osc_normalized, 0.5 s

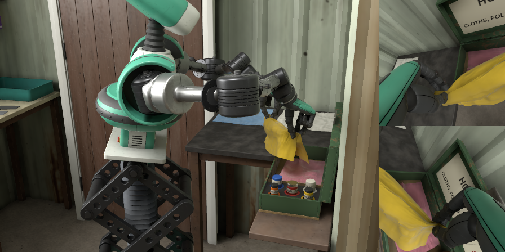R 491 -75 958, 0 0 -100, 91 41 0, 0, tips 15 32 125, 24 47 125, 7 48 124, -10 43 56, -22 42 51. L 429 102 960, -1 -1 -100, -96 -27 1, 3, tips 15 -48 123, 24 -60 125, 6 -71 123, -10 -43 56, -22 -42 51. Base. Camera 124 -1412 1487, 2 94 -34, 100 -3 -3

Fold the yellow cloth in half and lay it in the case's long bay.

[0.000, 0.000, 0.000, 0.000, 0.000, 0.000, 1.00, 0.000, 0.000, 0.000, 0.000, 0.000, 0.000, 0.000, 0.000, 0.000, 0.000, 0.000, 0.000, 0.000, 0.000, 0.000, 0.000, 0.000, 0.000, 0.000, 0.000, 0.000, 1.00, 0.000, 0.000, 0.000, 0.000, 0.000, 0.000, 0.000, 0.000, 0.000, 0.000, 0.000, 0.000, 0.000, 0.000, 0.000, 0.000, 0.006, -0.045]
